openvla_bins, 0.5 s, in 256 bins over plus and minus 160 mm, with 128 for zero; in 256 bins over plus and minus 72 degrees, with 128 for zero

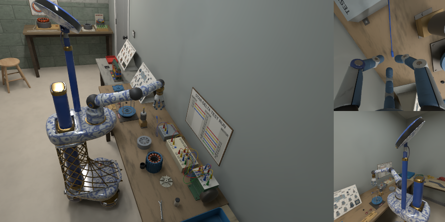R -72 -29 1972, -7 81 59, -86 -35 38, 29, tips 0 -23 147, 20 11 146, -20 11 147. Base. Camera 1302, 11 -80 -59

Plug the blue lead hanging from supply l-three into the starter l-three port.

116 144 169 133 78 94 53 128 128 128 128 128 128 128 128 128 128 128 128
